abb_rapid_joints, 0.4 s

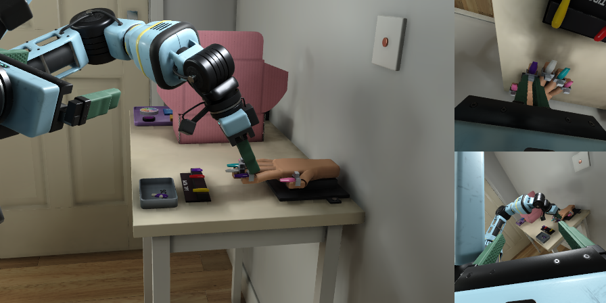R joints 96 41 -10 144 -92 63 41, 388 -95 297, 37 93 -7, 88 -37 -29, 110. L joints -23 142 65 93 -90 68 -121, 663 230 73, 43 3 -90, -8 100 0, 11. Torso joints 215. Camera 506 -647 399, 12 94 -32, 99 -11 4
T_ROB_R: MoveAbsJ [96.2,40.8,-9.9,143.8,-92.3,63.3,40.6], vmax, fine, tool0;
T_ROB_R: g_MoveTo 110.0;
T_ROB_L: MoveAbsJ [-23.5,142.2,64.6,92.9,-90.0,67.8,-120.9], vmax, fine, tool0;
T_ROB_L: g_MoveTo 11.1;
Set_torso [215.2];

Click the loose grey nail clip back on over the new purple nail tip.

T_ROB_R: MoveAbsJ [96.1,40.8,-9.9,143.8,-92.3,63.3,40.6], vmax, fine, tool0;
T_ROB_L: MoveAbsJ [-23.3,142.2,64.7,92.6,-89.7,68.0,-121.2], vmax, fine, tool0;
T_ROB_L: g_MoveTo 26.1;
